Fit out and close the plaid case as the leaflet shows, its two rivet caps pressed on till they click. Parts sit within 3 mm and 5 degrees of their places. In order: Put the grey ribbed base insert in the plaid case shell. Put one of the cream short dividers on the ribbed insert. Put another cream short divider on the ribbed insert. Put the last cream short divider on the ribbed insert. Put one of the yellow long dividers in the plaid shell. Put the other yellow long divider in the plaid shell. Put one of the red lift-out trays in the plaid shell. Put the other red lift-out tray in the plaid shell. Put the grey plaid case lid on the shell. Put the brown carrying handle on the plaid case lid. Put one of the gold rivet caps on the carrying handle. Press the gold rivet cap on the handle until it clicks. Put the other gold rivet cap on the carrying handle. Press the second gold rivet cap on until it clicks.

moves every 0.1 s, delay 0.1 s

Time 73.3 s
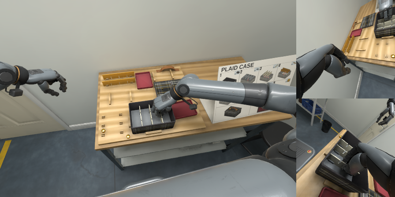C555 R516655336497600499402497483000t517539623i524553624m506553624r486543556e607572296 L406617343500600501442500418012t516468624i525439624m506439625r487460566e373552238 E487555

hold
hold
R500500500
hold
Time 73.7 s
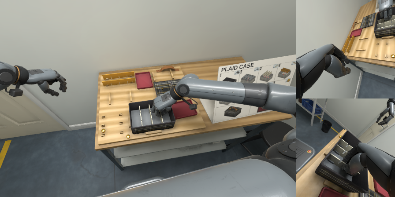C555 R516654336497600499402497483000t517539623i524553624m506553624r486543556e607572296 L406617343500600501442500418012t516468624i525439624m506439625r487460566e373552238 E487555

hold
Ri499490496
Rt501508498i500495498m500497499
Rt500499500i500500499m500501500
Ri500501500
Rt500499500i500501500m500502500
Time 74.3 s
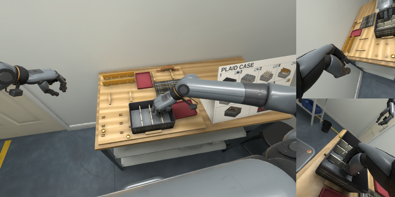C555 R516654336497600499402497483000t517537623i524554624m506554624r486543556e607572296 L406617343500600501442500418012t516468624i525439624m506439625r487460566e373552238 E487555

Rt500498500i500502500m500502500
Rt500497500i500503500m500503500
Rt500496500i500504500m500503500
Rt500498500i500505500m500504500r500499504
Rt500499500r500499505
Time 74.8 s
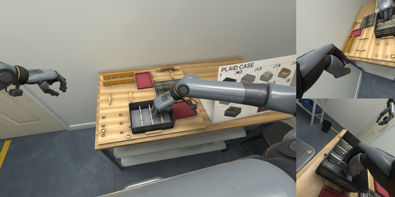C555 R516655336497600499402497483007t517534623i524557624m506558624r486543556e607572296 L406617343500600501442500418012t516468624i525439624m506439625r487460566e373552238 E487555

Rt500499500m500503500r500499505
Rr500499505
Ri500501501r500499505
Rr500499504
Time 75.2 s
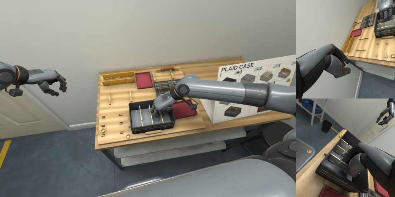C555 R516654336497600499402497483012t516533623i525561624m506561624r487541563e607572296 L406617343500600501442500418012t516468624i525439624m506439625r487460566e373552238 E487555

hold
hold
R500492500 L505497505500498500500t500503500i500497500m500497500
R500481500 L511494512500495500500
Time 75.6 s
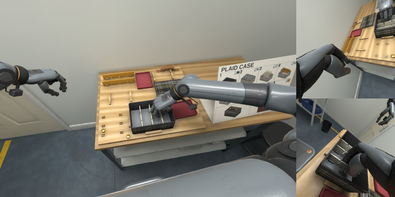C555 R516654336497600499402497483013t516533623i525562625m506562624r487540566e607572296 L406617343500600500443500418013t516468624i525439624m506439625r487460566e373552238 E487555

R503469503500503499500 L520497521500491500500
R507461506500508499500 L528504530500487500500
R514458511500512500500 L532511535500484500500
R520459517500516500500 L534515537500484500500
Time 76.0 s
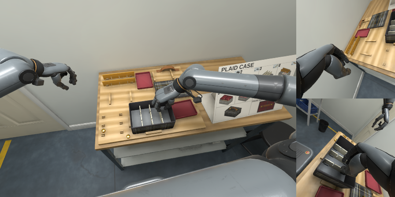C555 R519639338498600500400498491013t516533623i525562625m506562624r487540566e611565295 L416617354500600500457500410018t516471624i525436624m506436625r487460566e375557246 E487555

R525462522500518500500 L534518537500485500500
R529466525500518500500 L534520537500485501500
R533471527500518500500 L534521537501485501500
R535476530500518499500 L533522536501485501500
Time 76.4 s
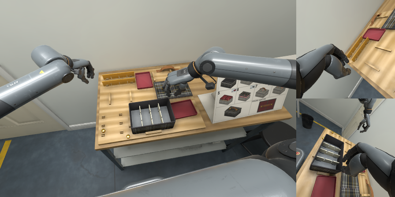C555 R530623348498600501402498518013t516533623i525562625m506562624r487540566e617551288 L431625370500600499479499402018t516471624i525436624m506436625r487460566e384570263 E487555

R535481530500518499500 L532524535501484500500
R535485531500518500500 L531526534501484500500
R533491528500517500500 L529527531500485501500e544514530
R529497524500515499500 L525527528500486501500e544510526
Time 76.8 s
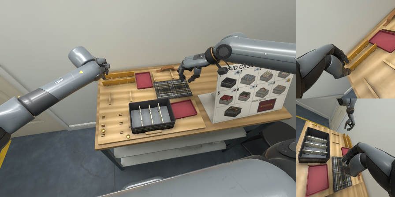C555 R546615361498600501410498544013t516533623i525562625m506562624r487540566e619542283 L444636385500600499503499400018t516471624i525436624m506436625r487460566e401580278 E487555

R521504517500512499500 L518523521501489500500e537508518
R513509511501508499500 L511519512501493500500e525506509
R507508505501504499500 L504513505
R502503501
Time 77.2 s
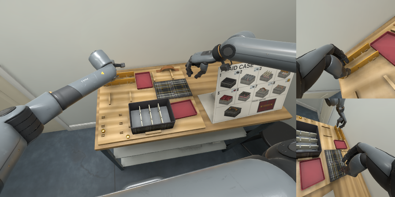C555 R554618368500600501418499558013t516533623i525562625m506562624r487540566e619542282 L451645393500600499517499401018t516471624i525436624m506436625r487460566e417583287 E487555

R499500500500500500500
hold
L500500500
L500504500
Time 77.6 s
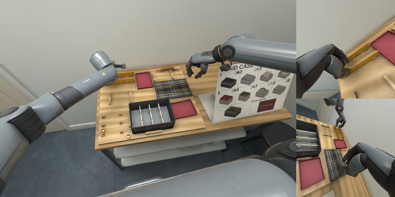C555 R554618368500600501419499558013t516533623i525562625m506562624r487540566e619543283 L451646393500600500517500401018t516471624i525436624m506436625r487460566e418584287 E487555

L499510500501499500500
L498514500
L499515500
L500514500
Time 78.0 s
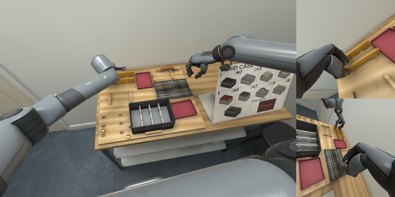C555 R554618368500600501419499558013t516533623i525562625m506562624r487540566e619542283 L451651393500600501518500402018t516471624i525436624m506436625r487460566e419585287 E487555

L500513500
L500509500
hold
hold
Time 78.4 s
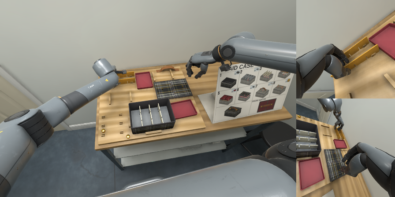C555 R554618368500600501419499558013t516533623i525562625m506562624r487540566e619542283 L451655393500600500518500402018t516471624i525436624m506436625r487460566e422587287 E487555

Lt500498500m500501500
Lt500494500i500504500m500505500
Lm500505500
Lt500494500i500504500m500505500
Lt500495500i500505500m500505500
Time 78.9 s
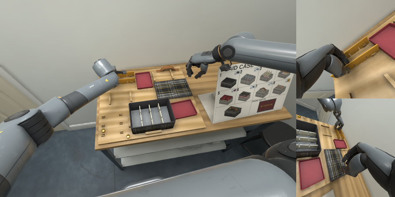C555 R554618368500600501419499558013t516533623i525562625m506562624r487540566e619542283 L451655393500600501518501402011t516466624i525439625m506440625r487460566e422587287 E487555

Lt500495500m500505500
Lt500495500i500505500m500506500
Lt500499500i500505500m500501500
Li500505500m500500499
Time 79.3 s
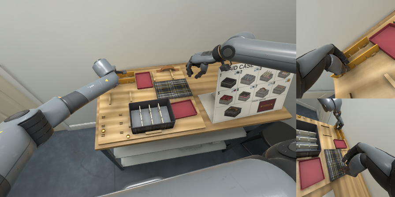C555 R554618368500600501419499558013t516533623i525562625m506562624r487540566e619542283 L451655393500600501518501402001t516462624i524444625m506445626r487460566e422587287 E487555

Lt501491497i500503499m500505498
Lt503479492i499507496m500510495r500500498
Lt504470487i499511494m500514493r500500497
Lt504471486i499513494m500514492
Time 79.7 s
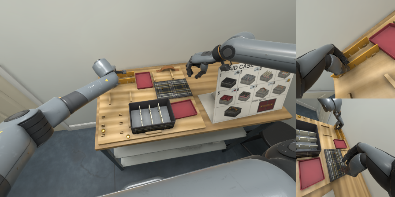C555 R554618368500600501419499558013t516533623i525562625m506562624r487540566e619542283 L451655393500600501518501402000t516461624i524446625m506446625r487460566e422587287 E487555

Lr500500497
Lr500500497
Lt505473487m500515492
Lr500500497
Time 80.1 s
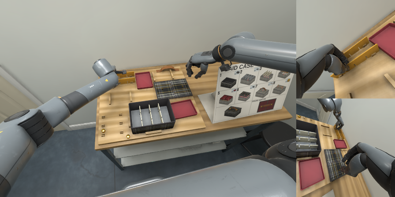C555 R554618368500600501419499558013t516533623i525562625m506562624r487540566e619542283 L451655393500600501517501402000t516459623i524446624m506446625r487460561e422587287 E487555

hold
L500495500
L500487500r500499498
L501481499
